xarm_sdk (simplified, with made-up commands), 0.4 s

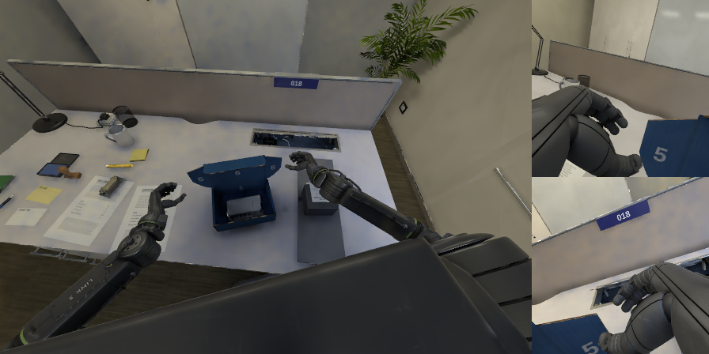R 495 -197 951, 54 70 -47, 79 -61 0, 33, tips 13 17 104, 18 62 105, 3 63 105, -10 63 102, -23 65 92. L 464 197 948, 60 -61 -52, -79 -56 -25, 33, tips 13 -18 104, 18 -63 105, 3 -64 105, -11 -64 102, -23 -65 92. Base. Camera 121 -16 1459, 54 -13 -83, -23 -97 0
right.set_servo_cartesian([494.8, -197.3, 951.2, 179.7, -61.9, 52.6])
right.set_gripper_position(352)
right.move_thumb(12.7, 16.6, 104.2)
right.move_index(17.7, 62.3, 105.2)
right.move_middle(3.4, 62.8, 105.0)
right.move_ring(-10.1, 63.4, 102.1)
right.move_little(-22.7, 64.6, 91.9)
left.set_servo_cartesian([463.7, 196.8, 948.2, -153.9, -54.9, -76.5])
left.set_gripper_position(348)
left.move_thumb(12.9, -17.6, 104.3)
left.move_index(17.9, -62.9, 105.3)
left.move_middle(3.4, -63.6, 105.3)
left.move_ring(-10.7, -63.6, 102.0)
left.move_little(-23.2, -65.3, 91.6)
base.move(0.0, 0.0, 0.0)

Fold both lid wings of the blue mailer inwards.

right.set_servo_cartesian([494.8, -197.3, 951.2, 179.8, -61.9, 52.6])
right.set_gripper_position(353)
right.move_thumb(12.9, 16.5, 104.1)
right.move_index(17.7, 62.1, 105.4)
right.move_middle(3.4, 63.0, 105.1)
right.move_ring(-10.1, 63.2, 102.1)
right.move_little(-22.7, 65.0, 91.9)
left.set_servo_cartesian([507.7, 192.8, 949.6, -179.8, -62.2, -56.9])
left.set_gripper_position(351)
left.move_thumb(13.0, -15.9, 104.3)
left.move_index(17.9, -62.3, 105.3)
left.move_middle(3.4, -62.8, 105.3)
left.move_ring(-10.7, -63.3, 102.0)
left.move_little(-23.1, -65.1, 91.6)
